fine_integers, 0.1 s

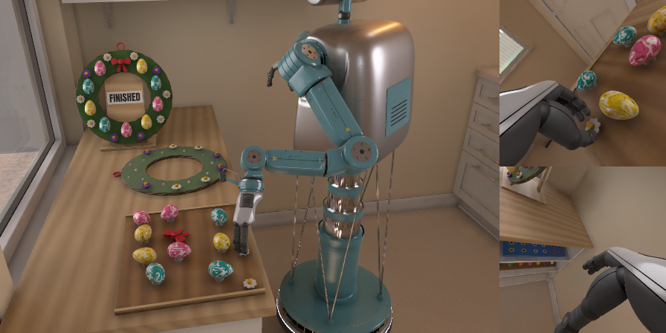R 442 -203 202, 0 0 -100, 100 0 0, 96, tips 15 -12 123, 21 106 124, 4 106 125. L -12 574 36, -5 7 -100, 54 -83 -8, 25, tips 15 -27 124, 24 -68 125, 7 -67 125. Base. Camera -621 1267 719, 58 -69 -44, -77 -64 -1
44217,-20268,20164,22204,22220,-8,9600,1503,-1202,12308,2122,10564,12425,404,10633,12533,-1165,57392,3577,-29368,-8735,408,2509,1502,-2740,12436,2359,-6752,12510,666,-6746,12496,0,0,0

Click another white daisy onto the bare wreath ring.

44215,-20268,20166,22204,22220,-5,9600,1500,-1198,12308,2123,10560,12426,403,10630,12534,-1267,57420,2978,-29309,-8715,420,1804,1502,-3140,12436,2359,-6352,12510,666,-6347,12496,0,2,0
